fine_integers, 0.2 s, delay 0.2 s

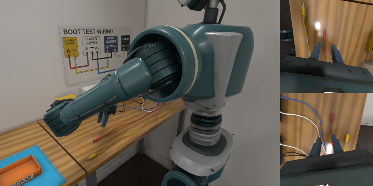R 411 -388 913, 11 -36 -93, -95 -32 1, 32. L 405 144 912, 14 24 -96, 98 -18 9, 32. Base. Camera -171 549 1359, 59 -71 -39, -75 -66 4
41104,-38776,91279,23374,-16759,4460,3198,40538,14407,91209,-23068,-19537,-3930,3198,0,0,0

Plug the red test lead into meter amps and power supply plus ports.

39197,-45678,88827,20298,-19767,3778,3198,39603,16558,88635,-21180,-20605,-3713,3198,1,0,0
